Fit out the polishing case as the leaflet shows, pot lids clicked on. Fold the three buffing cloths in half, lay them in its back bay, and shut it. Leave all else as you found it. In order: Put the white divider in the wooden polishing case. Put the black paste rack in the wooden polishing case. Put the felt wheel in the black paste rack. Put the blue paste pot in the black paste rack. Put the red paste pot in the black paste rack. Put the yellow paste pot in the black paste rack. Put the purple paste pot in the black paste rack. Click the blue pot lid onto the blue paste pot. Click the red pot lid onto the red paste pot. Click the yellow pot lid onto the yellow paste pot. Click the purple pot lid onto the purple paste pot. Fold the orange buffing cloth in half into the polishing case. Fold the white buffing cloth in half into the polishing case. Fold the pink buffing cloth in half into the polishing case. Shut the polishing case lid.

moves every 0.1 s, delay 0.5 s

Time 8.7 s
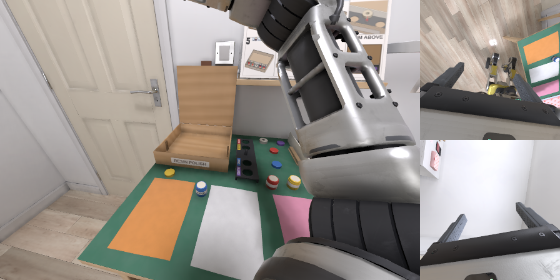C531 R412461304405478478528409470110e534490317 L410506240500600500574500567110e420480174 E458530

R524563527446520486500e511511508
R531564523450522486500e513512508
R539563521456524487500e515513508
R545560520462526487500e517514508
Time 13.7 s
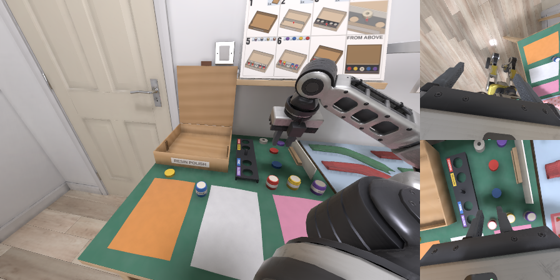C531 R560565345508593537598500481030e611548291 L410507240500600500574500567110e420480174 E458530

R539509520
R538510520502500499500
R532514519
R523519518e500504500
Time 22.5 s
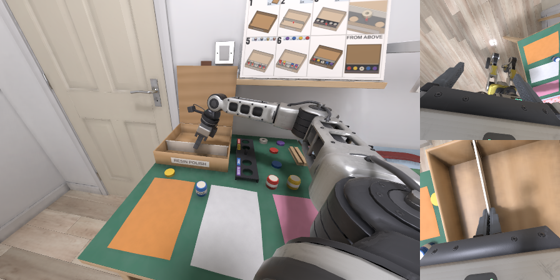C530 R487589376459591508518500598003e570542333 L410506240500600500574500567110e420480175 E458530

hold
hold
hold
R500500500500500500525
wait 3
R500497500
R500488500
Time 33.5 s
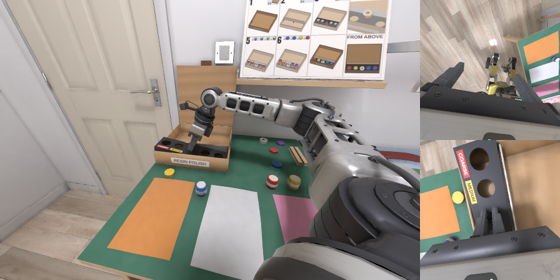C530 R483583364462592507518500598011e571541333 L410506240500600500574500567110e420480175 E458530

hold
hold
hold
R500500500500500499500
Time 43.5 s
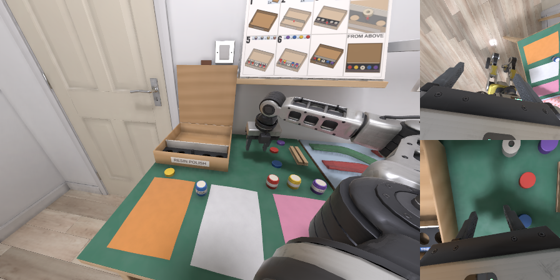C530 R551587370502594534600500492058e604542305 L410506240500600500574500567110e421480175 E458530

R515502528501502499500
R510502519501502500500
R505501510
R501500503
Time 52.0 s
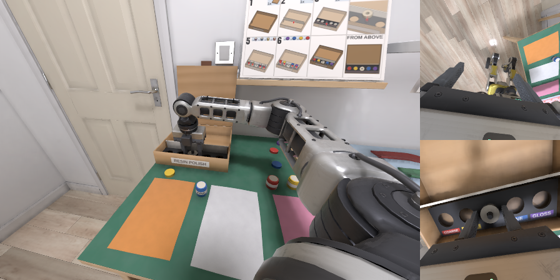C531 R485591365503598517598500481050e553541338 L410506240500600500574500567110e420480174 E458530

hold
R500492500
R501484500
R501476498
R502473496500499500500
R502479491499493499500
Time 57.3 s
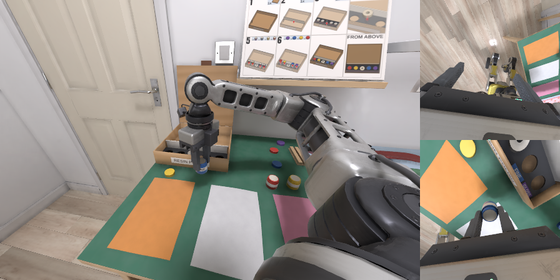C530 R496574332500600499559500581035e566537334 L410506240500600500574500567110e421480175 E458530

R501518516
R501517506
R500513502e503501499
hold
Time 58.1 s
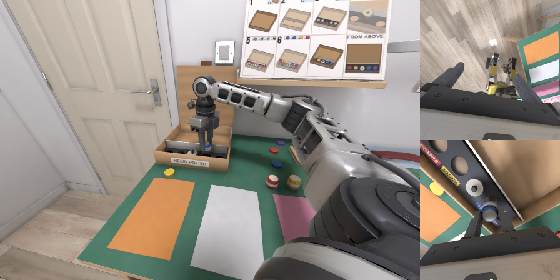C531 R499580362500600499559500581035e564540335 L410506240500600500574500567110e421480174 E458530

R500502500
R501505500
R501506499
R501506499
R500505500
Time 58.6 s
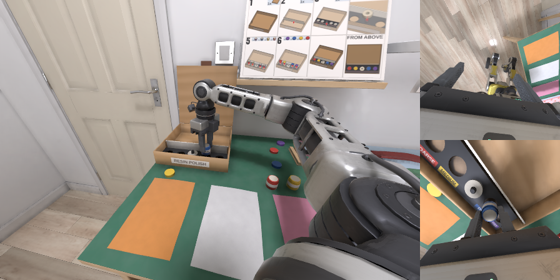C531 R499582362500600500559500581035e564540335 L410506240500600500574500567110e420480174 E458530

R500505501
R500505500
R500506500
R500506500
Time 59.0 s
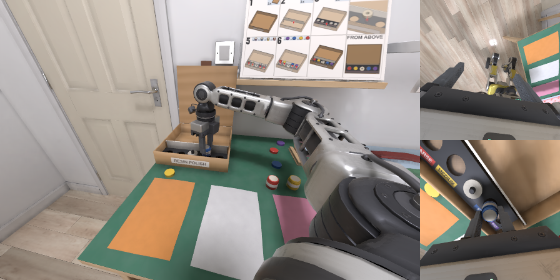C531 R499584362500600500559500581035e565540335 L410506240500600500574500567110e420480174 E458530

R500505500
R500505500
R500506500
R500506500
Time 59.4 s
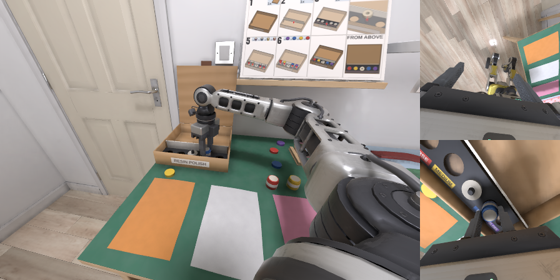C531 R499586362500600499559500581035e565541335 L410506240500600500574500567110e420480174 E458530

R500505500
R500505500
R500505500
R500505500
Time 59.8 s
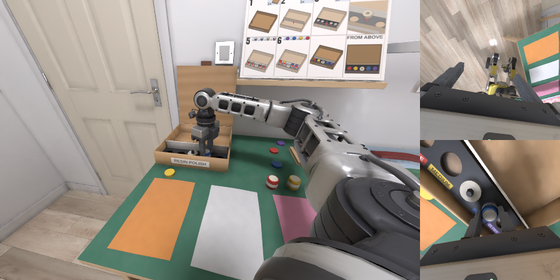C531 R499589362500600500559500581035e565542335 L410506240500600500574500567110e420480174 E458530

R500505500
R500500500
hold
hold
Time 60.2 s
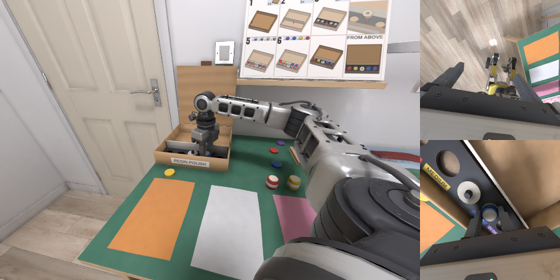C531 R499591362500600499559500581035e565542335 L410506240500600500574500567110e420480174 E458530

hold
hold
hold
R500500500500500500510
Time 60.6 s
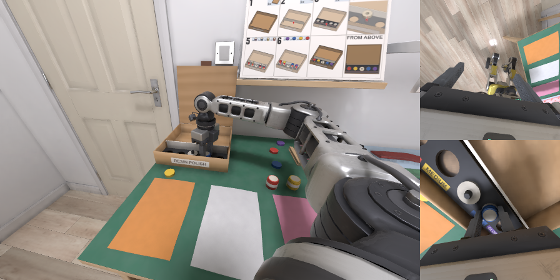C531 R499591362500600500559500581035e565543335 L410506240500600500574500567110e420480174 E458530

R500500500500500500507
hold
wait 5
R500493500
R501484500
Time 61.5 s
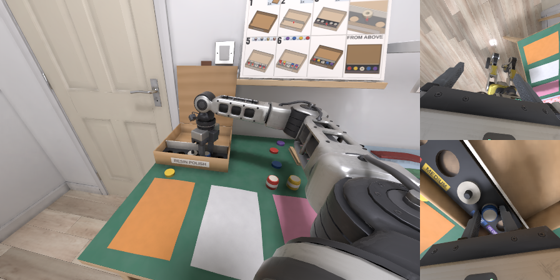C531 R499591362500600500559500581042e565543335 L410506240500600500574500567110e420480174 E458530

R502476499
R506473496500500500503
R520481488
R533491479
R540497475
R541500475500500500503
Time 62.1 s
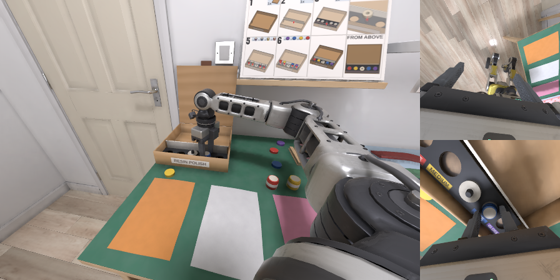C531 R499588362500600500559500581042e565542335 L410506240500600500574500567110e420480174 E458530

R540501475
R540501475
R541501475
R541501475500499500504
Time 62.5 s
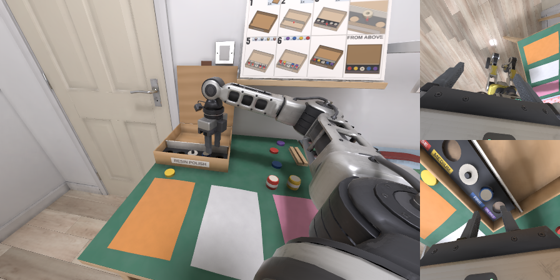C531 R508580357500600500559500581045e573540332 L410506240500600500574500567110e420480174 E458530

R541501475e533503461
R540502476e530505458
R535508481e525504460
R529513487e518503465
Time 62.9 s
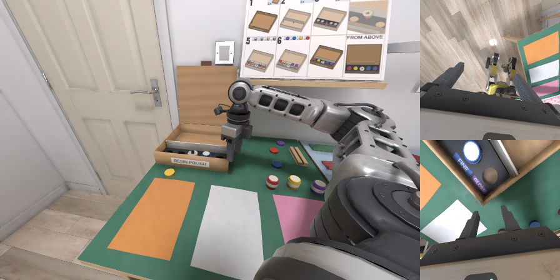C531 R526580346500600500559500581048e591541320 L410506240501600500574500567110e420480174 E458530

R521513493e511503475 Le501500501
R513510497
R506505499
hold
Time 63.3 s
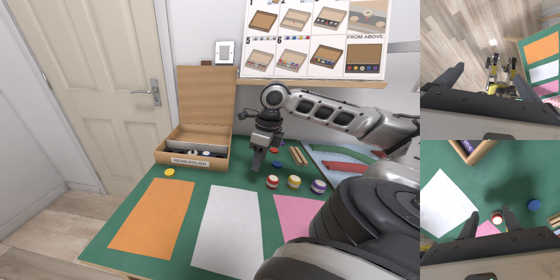C531 R544580335500600501558500581052e606542302 L410506240501600500574500567110e421480174 E458530

R500500500
hold
R500501500
R500507500
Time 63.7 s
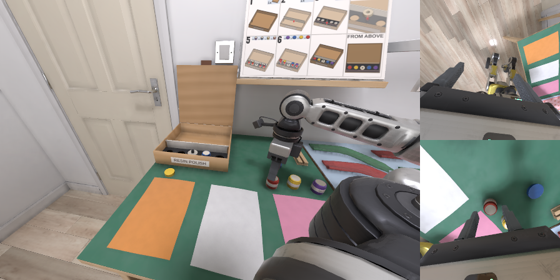C531 R554585331500600501558500581052e612543290 L411506240500600500574500567110e421480175 E458530

R500514500
R500516500
R499515500
R499509500
R500503500
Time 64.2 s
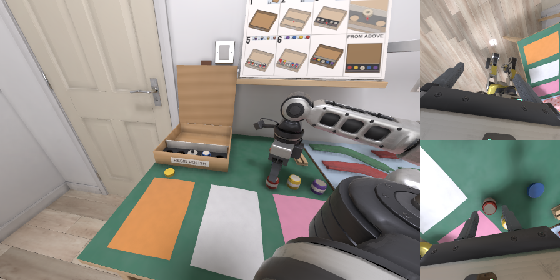C531 R554586331500600501558500581052e612542289 L410506240500600500574500567110e421480175 E458530

hold
R500500500500500500477
hold
hold
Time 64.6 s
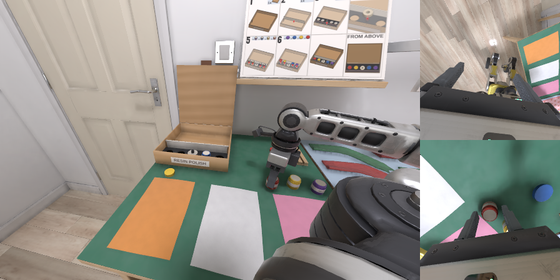C531 R554592330500600500558500581052e612542288 L410506240500600500574500567110e421480175 E458530

hold
hold
hold
R500492500
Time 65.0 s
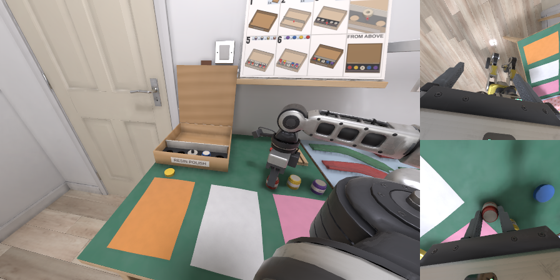C531 R554593330500600500558500581035e612542288 L410506240500600500574500567110e421480175 E458530

R500482500
R500474500
R499469501
R492468504
R483472507
R470483512
R460494516
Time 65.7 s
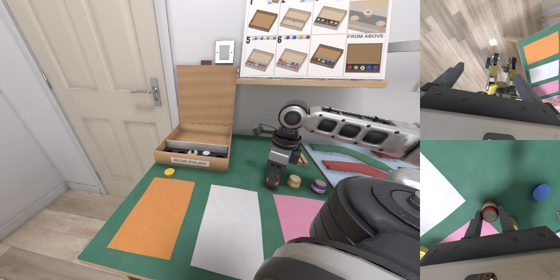C531 R554589330500600500558500581035e612542289 L410506240500600500574500567110e421480175 E458530

R456499518
R455500518
R455500518
R456500518e463498531
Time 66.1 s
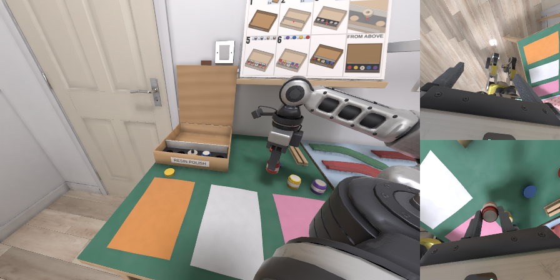C530 R550575332500600501558500581035e609541296 L410506240500600500574500567110e421480175 E458530

R456500519e462496528
R456500518
R456501518
R456500518
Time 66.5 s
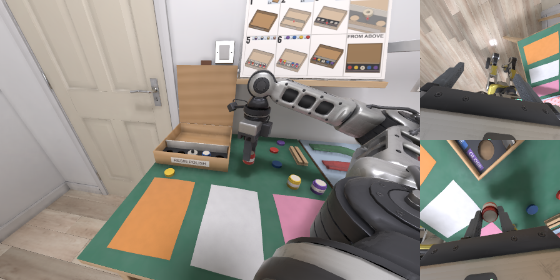C531 R531574340500600500558500581035e596540316 L411506240500600500574500567110e421480175 E458530

R456500518
R456500518
R456500519
R456500519e455494506
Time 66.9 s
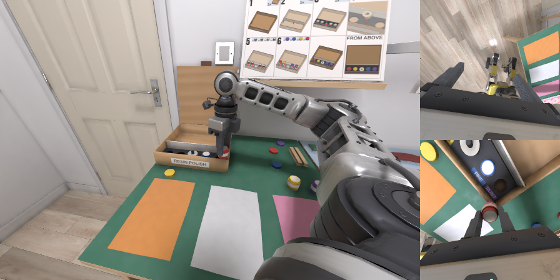C530 R511575348500600500558500581035e578540329 L411507240500600500574500567110e421480174 E458530

R456500518e453494503
R456499518e453495499
R456500519e451493495
R458501518
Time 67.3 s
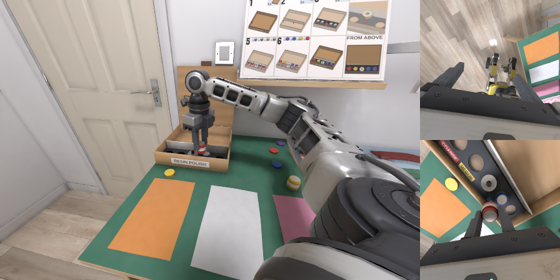C531 R492575356500600500558500581035e558540337 L410507240500600500574500567110e421480174 E458530

R471510513
R486517507
R496517504
R499512501
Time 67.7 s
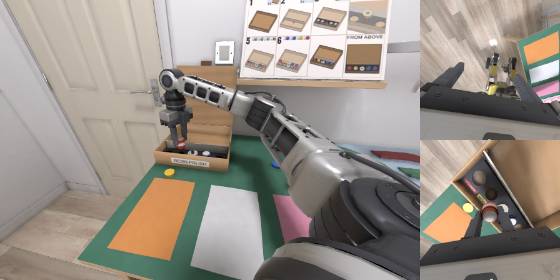C531 R472574364500600500558500581035e537538338 L410506240500600500574500567110e421480174 E458530

R500506500
hold
hold
hold
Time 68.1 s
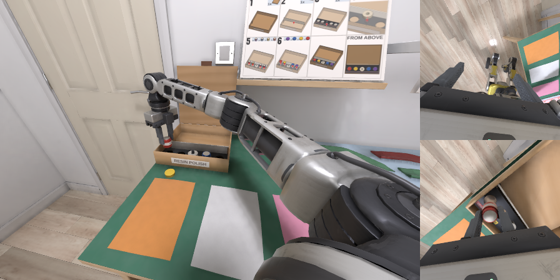C531 R459579369500600500558500581035e521538335 L410507240500600500574500567110e421480174 E458530

R500501500
R501503501
R501505501
R500506500
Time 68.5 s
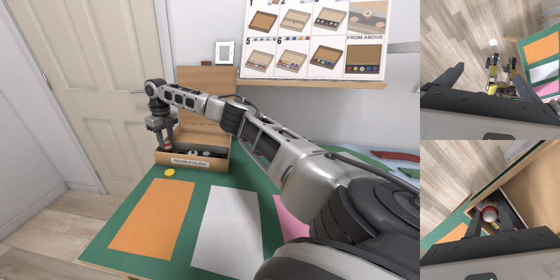C531 R458582370500600500558500581035e521539336 L410506240500600500574500567110e421480174 E458530

R500505500
R500505500
R500506500
R500506500
R500505500
